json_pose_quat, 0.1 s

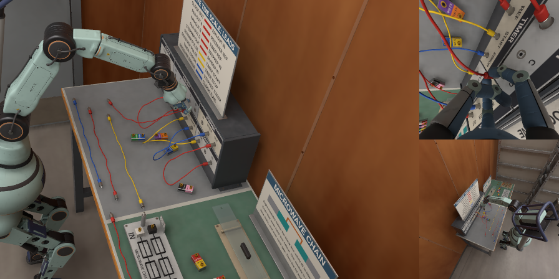R 591 -82 199, 47 1 -88, 88 0 47, 18, tips 0 29 102, 11 1 142, -11 1 142. Base. Camera -18 -1400 1418, 36 64 -68, 92 -36 16
{"arm": {"position": [0.591, -0.082, 0.199], "rotation": [0.168, 0.685, 0.687, 0.174], "gripper": 0.018, "thumb": [0.000, 0.029, 0.102], "index": [0.011, 0.001, 0.142], "middle": [-0.011, 0.001, 0.142]}, "base": [0.000, 0.000, 0.000]}

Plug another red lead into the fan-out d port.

{"arm": {"position": [0.595, -0.082, 0.198], "rotation": [0.169, 0.684, 0.688, 0.175], "gripper": 0.014, "index": [-0.008, -0.001, 0.131], "middle": [0.008, -0.001, 0.132]}}
